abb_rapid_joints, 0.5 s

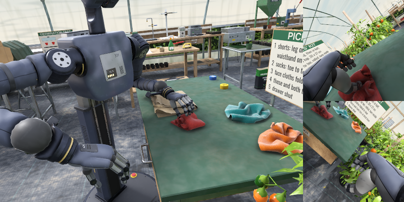R joints 32 92 -45 111 123 -44 -55, 433 -351 939, 8 12 -99, 55 82 14, 48, tips 15 16 124, 21 79 126, 4 78 125, -13 79 122, -28 81 109. L joints -40 24 -4 142 14 -23 2, 368 168 876, 58 -21 -79, -74 27 -61, 44, tips 15 -17 125, 21 -76 126, 4 -77 125, -13 -77 121, -28 -79 109. Torso joints 685. Base. Camera 794 -590 1317, -58 72 -38, 80 60 -9
T_ROB_R: MoveAbsJ [31.7,92.0,-45.4,111.5,123.0,-43.7,-54.8], vmax, fine, tool0;
T_ROB_R: g_MoveTo 47.9;
T_ROB_R: Set_thumb [14.8,15.6,124.2];
T_ROB_R: Set_index [21.4,78.6,125.7];
T_ROB_R: Set_middle [3.7,78.4,125.2];
T_ROB_R: Set_ring [-12.5,78.9,121.7];
T_ROB_R: Set_little [-27.5,80.8,109.0];
T_ROB_L: MoveAbsJ [-39.6,24.2,-3.7,141.5,14.0,-23.3,2.1], vmax, fine, tool0;
T_ROB_L: g_MoveTo 44.5;
T_ROB_L: Set_thumb [15.2,-17.1,124.5];
T_ROB_L: Set_index [20.8,-76.3,125.6];
T_ROB_L: Set_middle [3.8,-76.8,125.1];
T_ROB_L: Set_ring [-12.8,-77.0,121.5];
T_ROB_L: Set_little [-27.8,-79.2,108.8];
Set_torso [685.3];
Set_base [0.0,0.0,0.0];

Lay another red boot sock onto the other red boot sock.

T_ROB_R: MoveAbsJ [31.7,91.9,-45.4,111.4,123.1,-43.7,-54.9], vmax, fine, tool0;
T_ROB_R: Set_thumb [14.9,15.6,124.2];
T_ROB_R: Set_index [21.4,78.5,125.8];
T_ROB_R: Set_middle [3.7,78.5,125.2];
T_ROB_R: Set_ring [-12.5,79.1,121.7];
T_ROB_R: Set_little [-27.5,80.9,109.0];
T_ROB_L: MoveAbsJ [-43.2,51.3,1.0,139.8,29.4,-11.5,6.4], vmax, fine, tool0;
T_ROB_L: Set_thumb [15.2,-17.2,124.5];
T_ROB_L: Set_middle [3.8,-77.7,125.7];
T_ROB_L: Set_ring [-13.2,-76.9,121.8];
T_ROB_L: Set_little [-27.9,-78.7,108.7];
